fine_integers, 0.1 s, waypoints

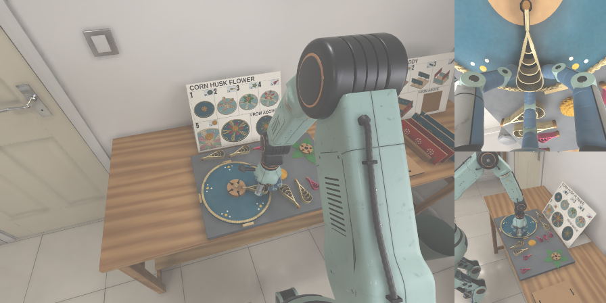R 416 -68 44, 0 0 -100, 63 -78 0, 33, tips 0 -26 146, 22 12 147, -20 11 146. Base. Camera 47 188 755, 62 -19 -76, -29 -96 0
41555,-6766,4420,-29593,-10485,46,3349,0,-2626,14627,2160,1211,14651,-2033,1118,14599,0,0,0

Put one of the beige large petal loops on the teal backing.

41556,-6765,4423,-29594,-10484,43,4299,0,-3145,14635,2514,1416,14652,-2384,1322,14602,24,-5,0
